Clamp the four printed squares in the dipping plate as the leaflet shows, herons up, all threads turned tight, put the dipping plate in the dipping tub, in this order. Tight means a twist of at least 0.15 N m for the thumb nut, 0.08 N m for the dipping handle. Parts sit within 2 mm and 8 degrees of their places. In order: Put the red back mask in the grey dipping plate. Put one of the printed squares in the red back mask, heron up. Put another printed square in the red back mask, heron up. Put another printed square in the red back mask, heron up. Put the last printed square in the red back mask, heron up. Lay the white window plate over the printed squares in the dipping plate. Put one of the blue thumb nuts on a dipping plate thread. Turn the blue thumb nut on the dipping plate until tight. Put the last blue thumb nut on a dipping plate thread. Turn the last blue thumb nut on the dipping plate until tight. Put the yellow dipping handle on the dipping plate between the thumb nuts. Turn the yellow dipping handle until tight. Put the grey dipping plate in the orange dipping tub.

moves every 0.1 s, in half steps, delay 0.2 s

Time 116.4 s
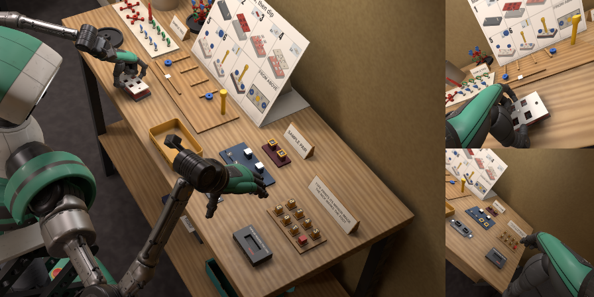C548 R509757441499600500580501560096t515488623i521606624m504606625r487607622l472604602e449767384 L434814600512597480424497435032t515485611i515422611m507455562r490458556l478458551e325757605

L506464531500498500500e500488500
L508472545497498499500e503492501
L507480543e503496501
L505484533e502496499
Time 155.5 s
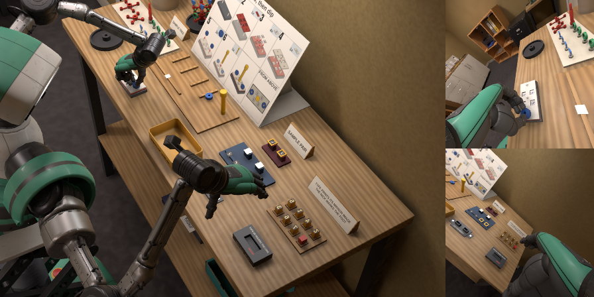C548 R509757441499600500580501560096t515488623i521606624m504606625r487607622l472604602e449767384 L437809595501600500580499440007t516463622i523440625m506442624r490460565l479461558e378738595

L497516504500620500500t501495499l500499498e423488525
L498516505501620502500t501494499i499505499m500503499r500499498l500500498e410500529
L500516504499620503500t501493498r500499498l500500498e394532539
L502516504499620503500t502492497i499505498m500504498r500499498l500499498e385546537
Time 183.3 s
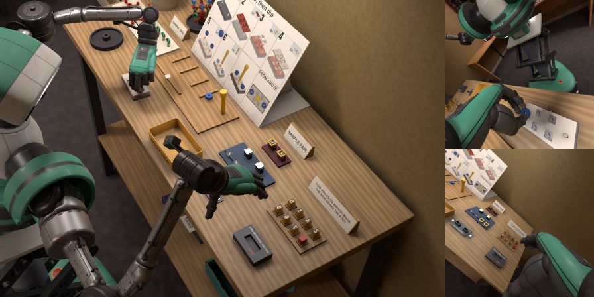C548 R508757441499600500580501560096t515488623i521606624m504606625r487607622l472604602e448766383 L442809592501600501525499597006t516462622i524440625m506442625r490458556l478458551e370760604

Lt500496499
hold
Lt500494499i499504499
L499532503499504503500t500492498i499505499m499505498
L498532501499538503500t500491498
L498532501499580503500
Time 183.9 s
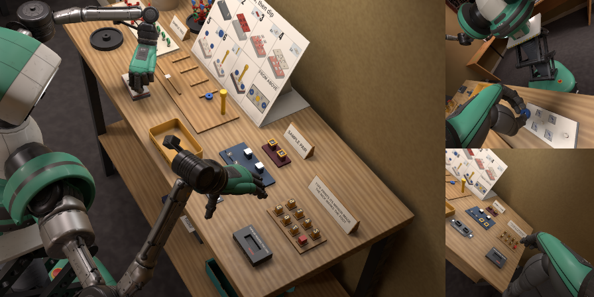C548 R508757441499600500580501560096t515488623i521606624m504606625r487607622l472604602e448767383 L442809592501600501525499597007t516463622i524440625m506442625r490457556l478458551e371760604

L500532500497574504500t501492498
L500532500497536504500
Lt500494499i499504499m500503499
Lt500495499
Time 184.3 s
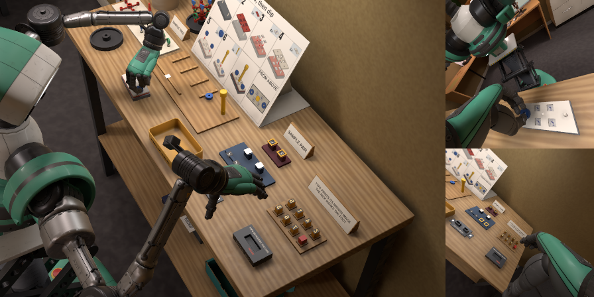C548 R508757441499600500580501560096t515488623i521606624m504606625r487607622l472604602e448766383 L442809592501600501561499579006t516462622i524440625m505443625r490457556l478458551e378761600

Li499503499
Lt500496499m501502499
hold
Lt500495499
L499532503499504503500t500493498i499504499m500503498
L498532501499538503500t500492498i499505499m500504498e521490488
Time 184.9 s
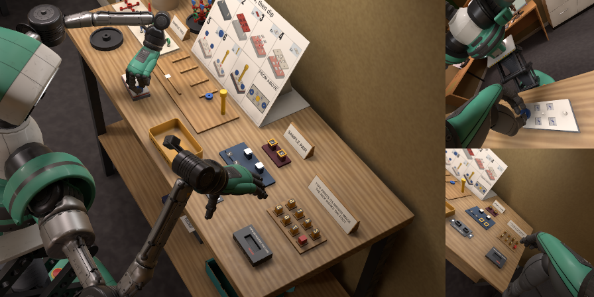C548 R508757441499600500580501560096t515488623i521606624m504606625r487607622l472604602e448767383 L442809592501600501562499578006t516463622i524440625m506443625r490457556l478458551e379761600

L497532499499580503500e537468476
L496530500497574504500t500491498m500505498e534472477
L498530501497538504500
Lm500504498
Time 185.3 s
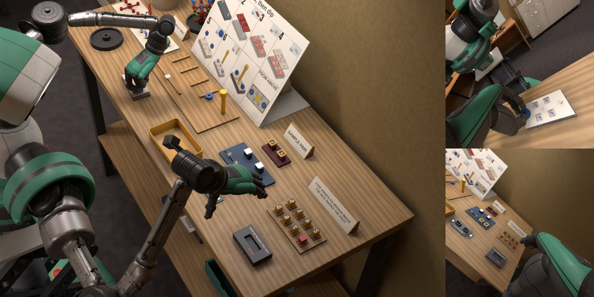C548 R508757441499600500580501560096t515488623i521606624m504606625r487607622l472604602e448767384 L441809591502600501585498553006t517463622i524440625m506443624r490457556l478458551e383757598

Lt499493498m500503498
Lt499494499i499504499
Lt499495499m500502499
hold
Li499503499
L497532504499504503500
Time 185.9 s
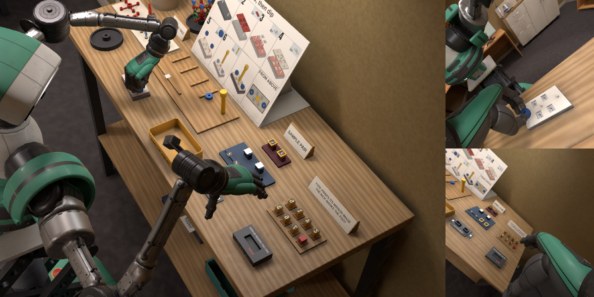C548 R508757441499600500580501560096t515488623i521606624m504606625r487607622l472604602e448766383 L441809591501600501589498546006t517463623i523440625m506443624r490457556l478458551e384754596

L496532502499538503500e506502495
L496530502499580503500t499494499i500504499m500503499e513490490
L496530502497574504500t499493498i500505499e511490490
Lt498493498e505498496
L497530504497510504500
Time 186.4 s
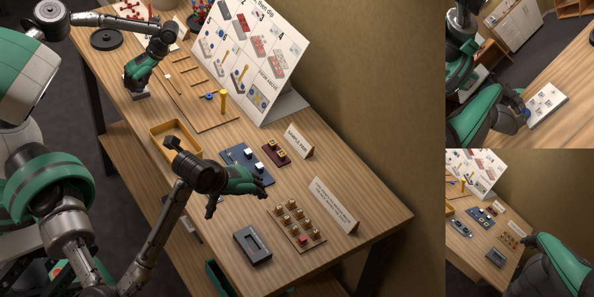C548 R508757441499600500580501560096t515488623i521606624m504606625r487607622l472604602e448766383 L441809591502600501598498522006t518462622i523439625m506444624r490457556l478458551e385752595

Lt497494499
Li499504499
Lt497495499
Lm500501499
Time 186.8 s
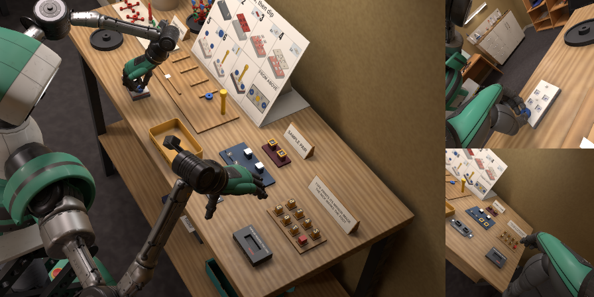C548 R508757441499600500580501560096t515488623i521606624m504606625r487607622l472604602e448767383 L441809591502600501600498506005t519462623i523440625m506444624r490457556l478458551e386750595

L497512504t497499500i500502500m501498500r499500501l500500501e502500499
L497492504t496507501i500496500m501492501r500501504l501502503e499478494
L497486504t496513501i500491500m501487501r500502508l501503505e499476494
L497486504500498500500t497513502i500490501m500488501r500502507l501502506e500482496
L496494502500464500500t499508501e501502502
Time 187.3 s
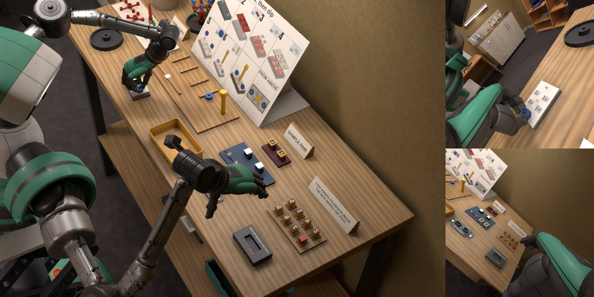C548 R509757442499600500580501560096t515488623i521606624m504606625r487607622l472604602e448767384 L441808592500600500600499506012t517466623i523438625m506439625r490458559l479460553e386749594

L499498503500424500500r500500502l500500503
L502504504500398500500r500500502e484520517
L504504505500392500500
L502502504500390500500e454506529
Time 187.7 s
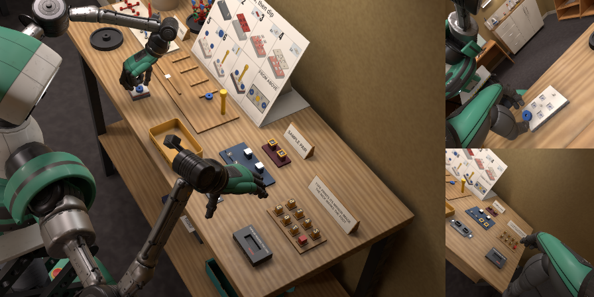C548 R509757441499600500580501560096t515488623i521606624m504606625r487607622l472604602e448766383 L440807592501600500592499539032t515476625i523430626m506429625r490460565l479461559e385748595

L499500503500390500500
L500498504502390499500e421496535
L500500504501390497500
L500500504499390498500
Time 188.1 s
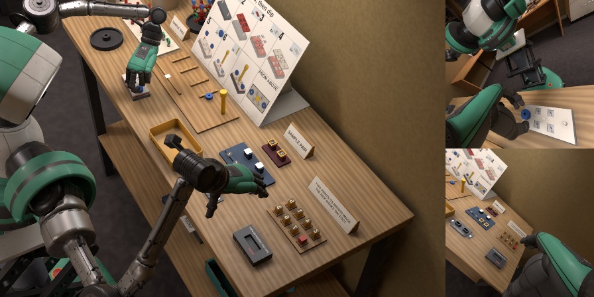C548 R509757441499600500580501560096t515488623i521606624m504606625r487607622l472604602e448766383 L441807593500600501538499593032t515476625i523430626m506429625r490460566l479461560e376750600

L497498504499390498500
L497500504501390497500
L496500502503390496500
L496498502501394497500e410482496
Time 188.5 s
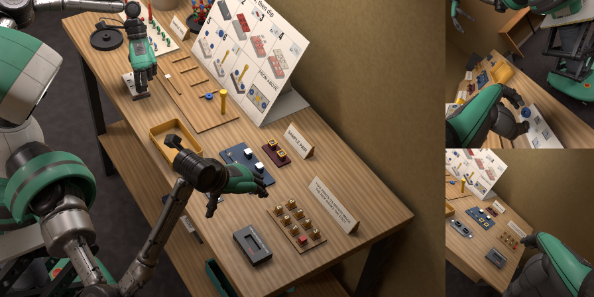C548 R509757441499600500580501560096t515488623i521606624m504606625r487607622l472604602e448767384 L441807594499600500462500592032t515476625i523430626m506429625r490460566l479461560e357750606

L496498502501398497500
L497498499502406499500
L496500497502414499500e467468487
L497498499501420497500e475476490
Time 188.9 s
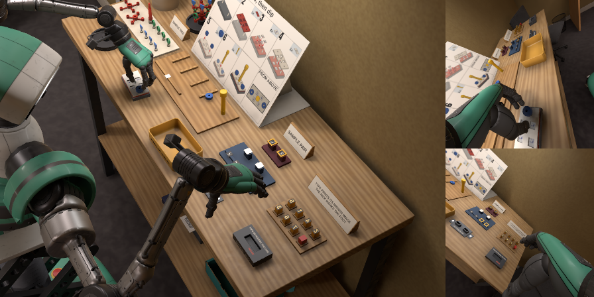C548 R509757441499600500580501560096t515488623i521606624m504606625r487607622l472604602e448766383 L440807594500600500409500542032t515476625i523430626m506429625r490460566l479461560e339747606

L497498499501420497500e488498497
L497498499500416500500e503518505
L498498501500412500500e521518508
L500500500502402499500
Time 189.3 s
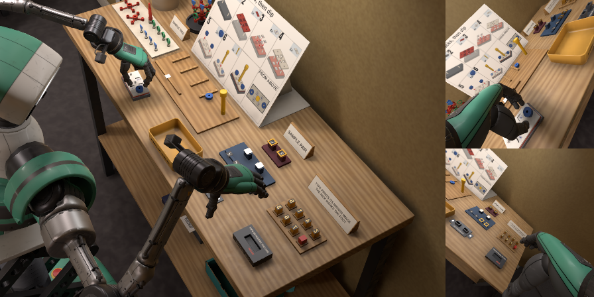C548 R509757441499600500580501560096t515488623i521606624m504606625r487607622l472604602e448766383 L440807594500600500401500486032t515476625i523430626m506429625r490460566l479461560e333743604

L499498498502394499500
L500498496502390499500e595462490
L500498496502402499500
L498500496501442502500
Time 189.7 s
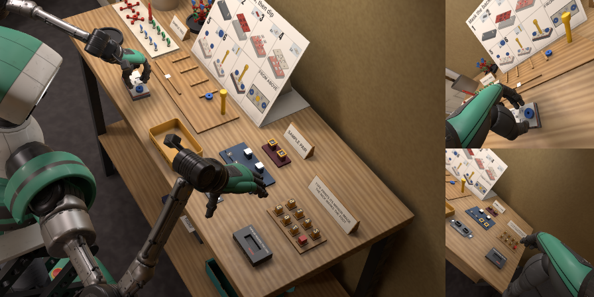C548 R509757441499600500580501560096t515488623i521606624m504606625r487607622l472604602e448767384 L439807594501600500433500426032t515476625i523430626m506429625r490460566l479461560e341743605

L499500498501478502500
L498502501
hold
hold
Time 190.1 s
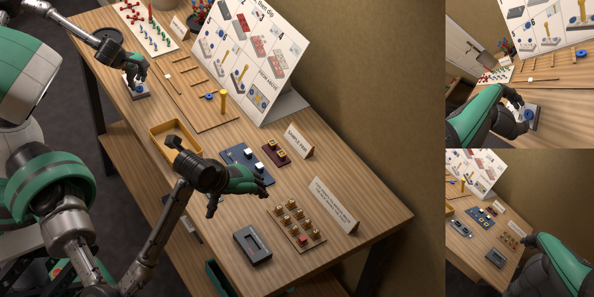C548 R509757441499600500580501560096t515488623i521606624m504606625r487607622l472604602e448766383 L439807593501600500463501407032t515476625i523430626m506429625r490460566l479461560e353739604

hold
L503502496t500495500i500506500m500504500
L506504495498500501500t500494500i500507500m500510500
L506504495i500507500m500505500
L504504498t500495500i500505500m500506500
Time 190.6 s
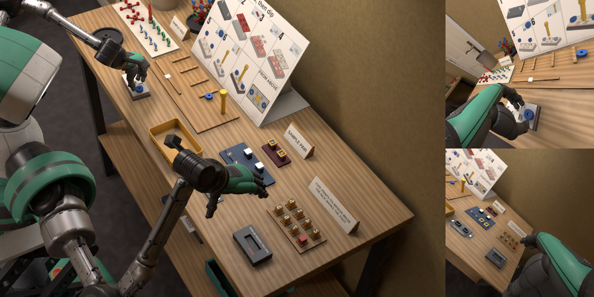C548 R509757441499600500580501560096t515488623i521606624m504606625r487607622l472604602e448766383 L439808593500600500463500407030t515475625i523431626m506430625r490460566l479461560e354739604

L500504500t500496500
L498504501t500498499i500504499m500502499
L498508501t501490497i500506498m500505498r500500498l500499498
L500514500t500499500i500500499m500501500r500501500l500499500e504496498
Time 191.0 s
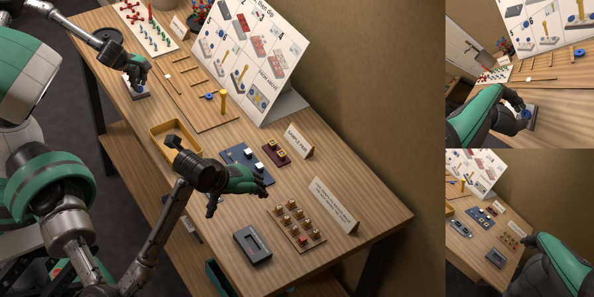C548 R509757441499600500580501560096t515488623i521606624m504606625r487607622l472604602e448766383 L440809593500600500463500407015t515469625i523439626m506439626r490460566l479461560e355739603

L500520500m500499501r500500501l500500501e506500499
L499528498501508502500t500503501i500498501m500499501r500500501
L498530501499542503500t500499500i500501500m500502499r500500499l501500499
L498530505497582504500t502496499i500504499m500504498r500500497l501500497
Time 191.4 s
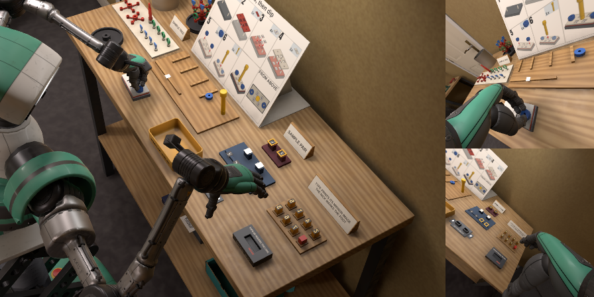C548 R508757441499600500580501560096t515488623i521606624m504606625r487607622l472604602e448766383 L440810593501600500463500407008t515464623i523442624m506441625r490460566l478461559e356739603

L499530507497604504500t501494499i500505499m500505498
L499530507499608503500m500505498r500500497l501500497
L501530506498602501500t498493498r500500497
L502532504498594501500r500500497l500500498
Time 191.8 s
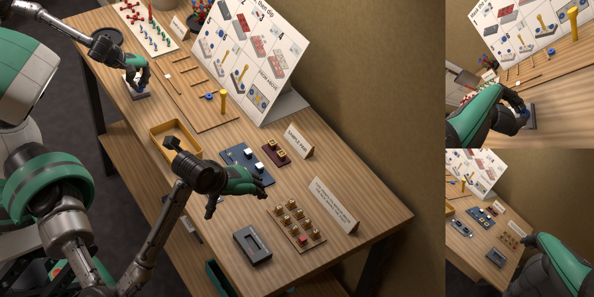C548 R508757441499600500580501560096t515488623i521606624m504606625r487607622l472604602e448766383 L440810593500600500425500434007t518463623i524442625m506441625r490460564l479461557e343744606

L501532502498590501500t495495499i499504499m500502499r500500497l500500498
L501532502499586503500t494496499i499502499m500501499r500500497l500500498
L500532504499582503500l500499498e512542507
Re506506504 L499532503501556502500t493496499r500499498e512540507
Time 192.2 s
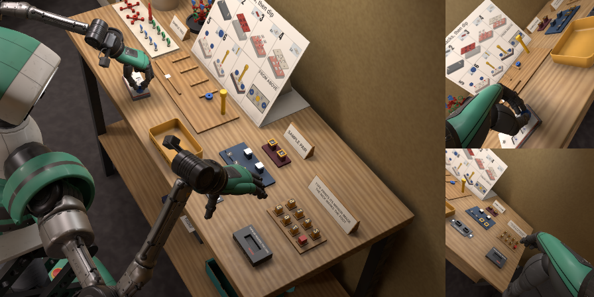C548 R508757441499600500580501560096t515488623i521606624m504606625r487607622l472604602e448766383 L441809593501600499400501495006t522464623i523444624m506443624r490460560l479461555e335749606

L497532504500526500500t492494499i501502500l500499499
Lt492491497i500504499m500502499l500499499
Lt492490497r499499499l500499499
Ll500499499
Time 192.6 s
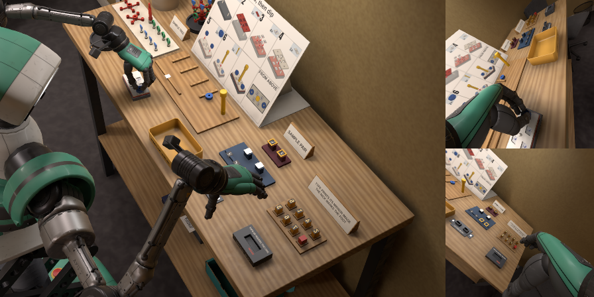C548 R508757441499600500580501560096t515488623i521606624m504606625r487607622l472604602e449767384 L442809593501600500405501533006t525464623i522443624m506444623r490460558l479460552e336755607

Lr500499499
L497530504t494491498r500499499
L498518505t493496499i501500500m500498500r500500501l500501501
L498504505t491505501i501492501m501491501l501501504
L497500504t490513502i501487502m501486502r500501505l500501505
L499498503t492514502i501486502m500488502r500501505l500501504
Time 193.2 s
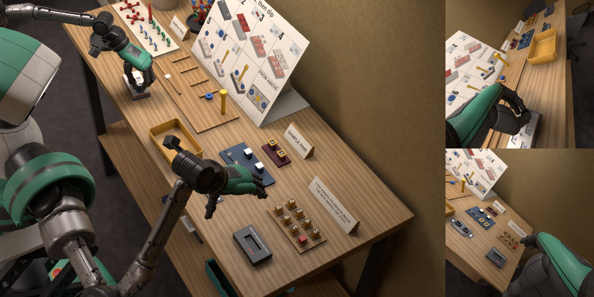C548 R508757441499600500580501560096t515488623i521606624m504606625r487607622l472604602e449767384 L442809593501600499406501533006t525464623i523443624m506444623r490458557l478459551e336755607

L498494501t495512501
L500488500t499504500i500497500r500500502l500500502
L508480498501496502500r500500502
L523472498501492502500t501499500i500501500r500500502l501500502
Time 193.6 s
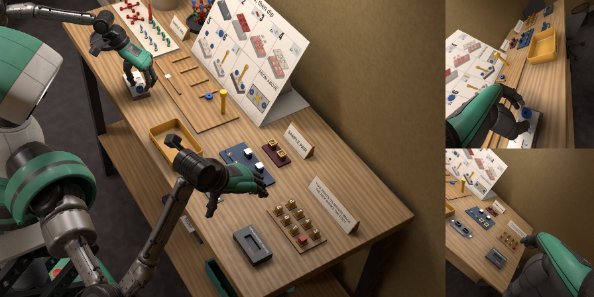C548 R509757442499600500580501560096t515488623i521606624m504606625r487607622l472604602e449767384 L441809594500600500406500533033t515478625i524429626m506430626r490460562l478460557e336755607

L550478494500482500500r500500502
L577490490500472500500r500500502
L594500489500466500500l500501501e590468493
L600500488502464499500e594466484
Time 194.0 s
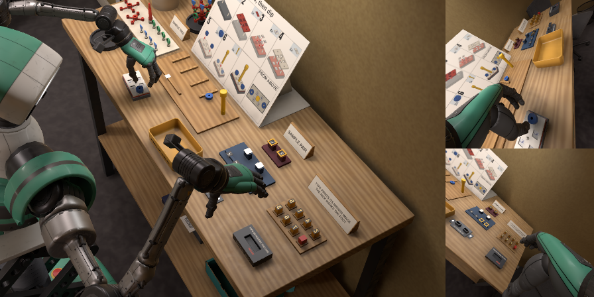C548 R509757441499600500580501560096t515488623i521606624m504606625r487607622l472604602e449767384 L446804593500600500404500528034t515478625i524429626m506429626r490460565l479460559e340752607

L603500489501464497500e598470478
L602500487501464497500
L602500487502462499500
L600500488502462499500
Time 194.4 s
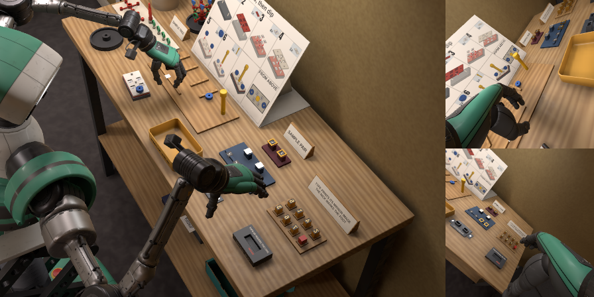C548 R509757441499600500580501560096t515488623i521606624m504606625r487607622l472604602e449767384 L466804591499600499400499503034t515478625i524429626m506429626r490460566l478461560e360746605

L594502489502462499500
L582504490501464497500e582494450
L558512492502476499500
L534518497
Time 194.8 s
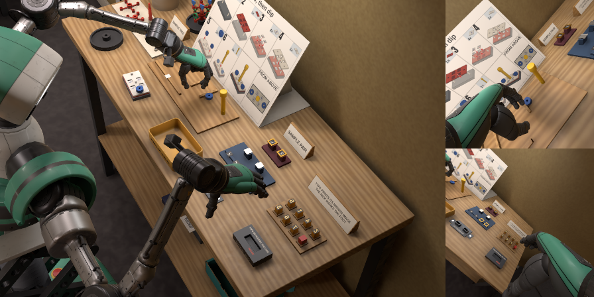C548 R509757441499600500580501560096t515488623i521606624m504606625r487607622l472604602e449767384 L486804588499600499403499477034t515478625i524429626m506429626r490460566l478461560e380744596

L513518500
hold
L499500503499500498500
hold
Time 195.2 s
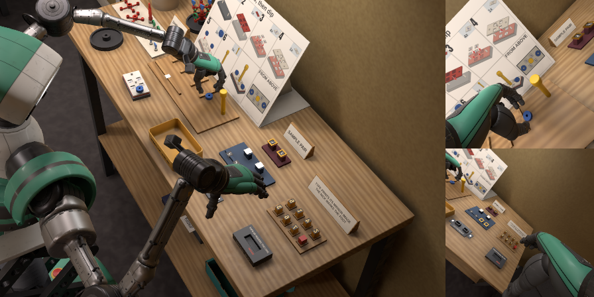C548 R509757441499600500580501560096t515488623i521606624m504606625r487607622l472604602e449767384 L495807587499600500405499467034t515478625i524429626m506429626r490460566l478461560e389745591

hold
hold
hold
L500514500
L499526503502500499500
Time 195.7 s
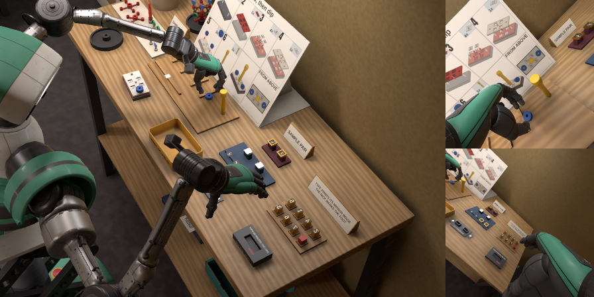C548 R509757441499600500580501560096t515488623i521606624m504606625r487607622l472604602e449767384 L495807588500600499405500467034t515478625i524429626m506429626r490460566l478461560e389745591

L499532503
L499526503
L500524500
L500520500
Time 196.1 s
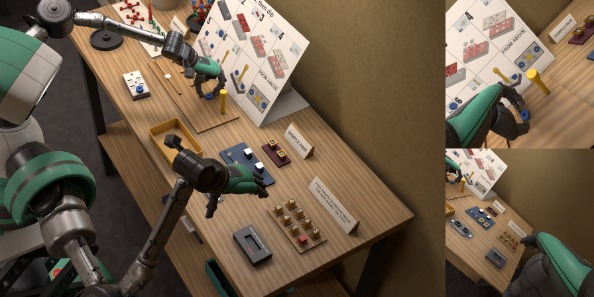C548 R509757441499600500580501560096t515488623i521606624m504606625r487607622l472604602e449767384 L495812588500600500405500467034t515478625i524429626m506429626r490460566l478461560e389747591

L500512500
hold
L498506501i500499500
hold
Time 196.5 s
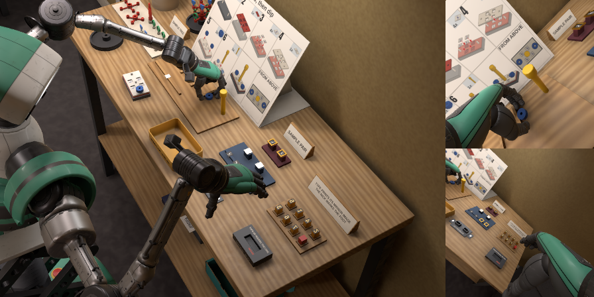C548 R509757441499600500580501560096t515488623i521606624m504606625r487607622l472604602e449767384 L495814588501600500405501467034t515478625i524429626m506429626r490460566l478461560e390749591

L498504501t500496500i500504500m500503500
L500500500t500494500i500506500m500506500
L500496500t500494500
L499496498t500494500i500507500m500506500
Lt500495500i500506500m500506500
Lt500495500i500506500m500506500
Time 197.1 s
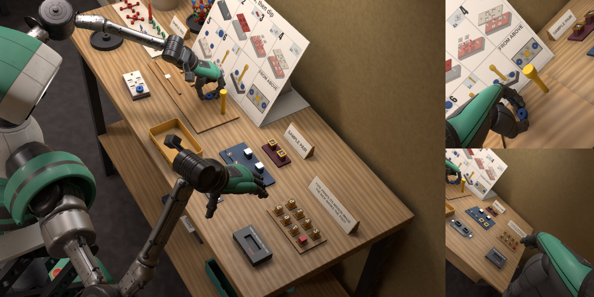C548 R509757441499600500580501560096t515488623i521606624m504606625r487607622l472604602e449767384 L495814588500600500405500467024t515473625i524434626m506434626r490460566l478461560e390749591

L500498500t500498499i499502499m500501499
Lt501489497i499505498m500504498r500500499l501500499
Lt502480494i498509497m500508496r500500497l501500497
Lt502475491i498512496m500511495
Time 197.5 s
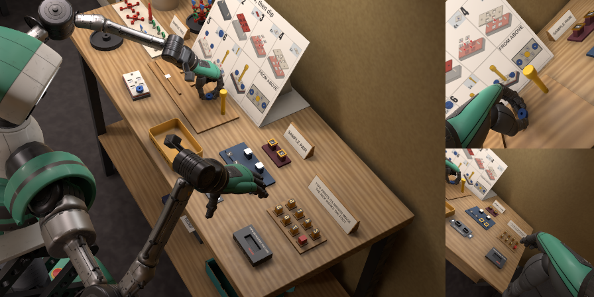C548 R509757441499600500580501560096t515488623i521606624m504606625r487607622l472604602e449767384 L495814588500600500406500467017t515471625i524439626m506438626r490460566l478461560e389748591

Lt502477492r500500497l501500497
L498496501i498513496m499512495r500500497
L495478503r500500497l501499498e495480498
L486462507500496500500r500500497l500500498e484472503
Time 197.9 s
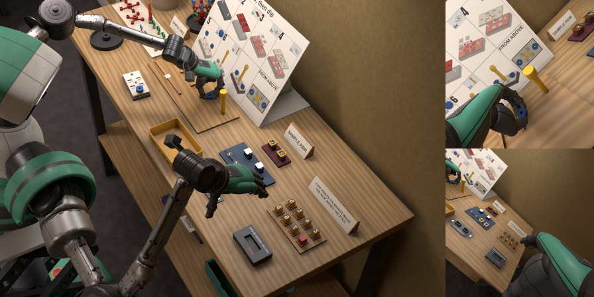C548 R509757441499600500580501560096t515488623i521606624m504606625r487607622l472604602e449767384 L495814588500600500405500467014t515468624i524439626m506439625r490460563l479461557e389748591

L457462516500486500500
L425480529501476502500t502477491r500499497l500500498
L407488537500470500500
L402492540500468500500e421468529
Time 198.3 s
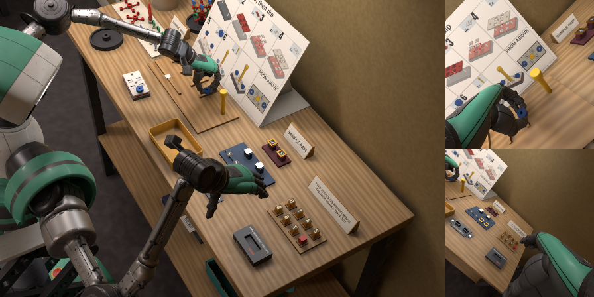C548 R509757441499600500580501560096t515488623i521606624m504606625r487607622l472604602e449767384 L491808589500600500407500464014t515468624i525440626m505439625r490460559l479461554e386744593

L399492539500468500500r499499499l500499499
L399490539501468502500
L399492539501466502500
L400492541501466502500i497513495r500499499l500499499e416514524
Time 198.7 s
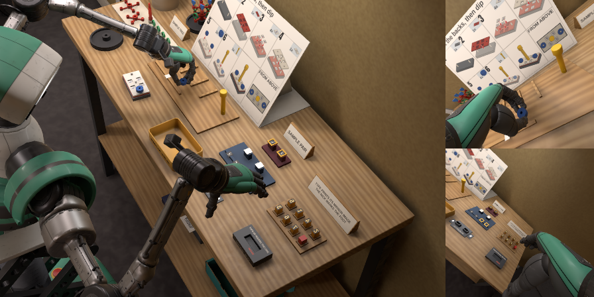C548 R509757442499600500580501560096t515488623i521606624m504606625r487607622l472604602e449767384 L472806597501600500417501444013t515468624i525440626m505439625r490459557l479460552e370738599

L400492541501468502500e415518521
L400494541499468503500
L407492537501468502500e426526511
L417498530501468502500e434532509
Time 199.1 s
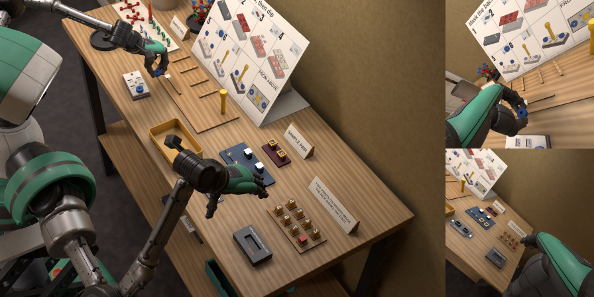C548 R509757441499600500580501560096t515488623i521606624m504606625r487607622l472604602e449767384 L451805605501600500432501427013t515468624i525440626m505439625r490458556l478459551e352739604

L440506524501478502500e452524505
L463512515
L484512508
hold
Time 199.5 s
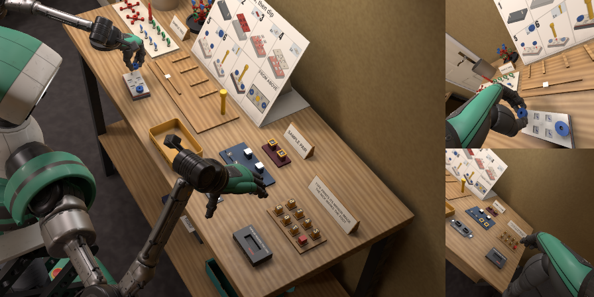C548 R509757441499600500580501560096t515488623i521606624m504606625r487607622l472604602e449767384 L435805611501600500448501415013t515468624i525440626m505439625r490458556l478459551e338744605

L500500500
hold
hold
hold
L498508496
